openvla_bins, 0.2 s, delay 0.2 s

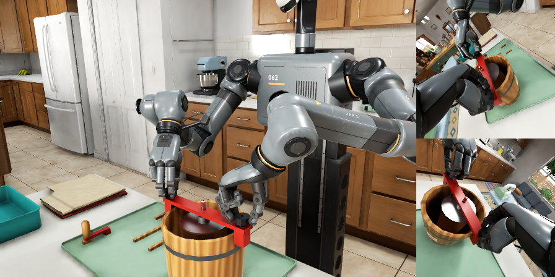R -90 125 856, 3 96 26, -19 26 -95, 28, tips 18 26 124, 25 69 125, 6 71 124, -13 42 57. L 72 157 709, 2 96 28, 80 15 -58, 28, tips 17 -25 123, 26 -70 125, 6 -69 125, -14 -43 56. Camera 576, -3 -96 -26

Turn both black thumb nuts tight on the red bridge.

128 128 128 128 128 128 99 128 128 128 127 127 128 128 128 128 128 127 131 128 128 128 128 128 128 98 128 128 128 128 130 128 128 129 129 128 128 130
